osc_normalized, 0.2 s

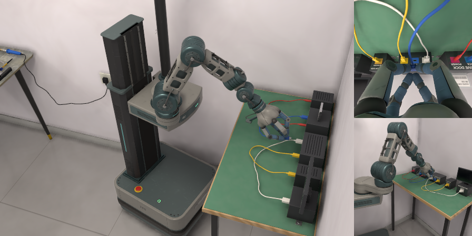R 651 72 111, 70 14 -70, 34 79 50, 9, tips 0 -19 156, 22 0 157, 0 9 152, -9 0 152. Camera 1088 -1202 1401, -47 58 -67, 81 59 -6

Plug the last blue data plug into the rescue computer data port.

[0.023, 0.024, 0.003, 0.004, -0.003, 0.075, 1.00, 0.000, 0.000, 0.000, 0.009, 0.000, 0.006, 0.000, 0.011, 0.008, -0.011, 0.000, 0.005]
